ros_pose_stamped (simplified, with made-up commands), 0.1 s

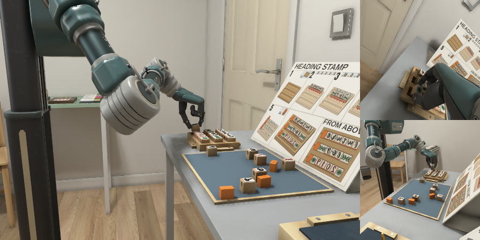R 427 -20 56, 16 2 -99, 99 0 16, 11, tips 15 28 124, 15 63 125, 6 45 63, -10 42 56, -22 42 51. Base. Camera 196 -936 263, 19 96 -20, 98 -19 0
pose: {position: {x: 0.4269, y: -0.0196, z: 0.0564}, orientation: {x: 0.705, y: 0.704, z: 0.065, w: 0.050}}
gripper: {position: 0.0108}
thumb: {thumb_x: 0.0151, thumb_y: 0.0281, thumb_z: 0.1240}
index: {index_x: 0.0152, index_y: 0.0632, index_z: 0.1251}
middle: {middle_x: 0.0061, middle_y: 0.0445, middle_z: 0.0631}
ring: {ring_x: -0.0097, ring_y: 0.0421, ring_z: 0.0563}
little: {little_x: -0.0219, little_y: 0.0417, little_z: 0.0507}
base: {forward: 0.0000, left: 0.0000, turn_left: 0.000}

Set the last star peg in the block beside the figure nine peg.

pose: {position: {x: 0.4271, y: -0.0198, z: 0.0496}, orientation: {x: 0.705, y: 0.704, z: 0.065, w: 0.051}}
gripper: {position: 0.0000}
thumb: {thumb_x: 0.0170, thumb_y: 0.0488, thumb_z: 0.1174}
index: {index_x: 0.0182, index_y: 0.0436, index_z: 0.1182}
middle: {middle_x: 0.0060, middle_y: 0.0446, middle_z: 0.0631}
ring: {ring_x: -0.0098, ring_y: 0.0422, ring_z: 0.0562}
little: {little_x: -0.0213, little_y: 0.0409, little_z: 0.0513}
base: {forward: 0.0001, left: 0.0001, turn_left: 0.000}
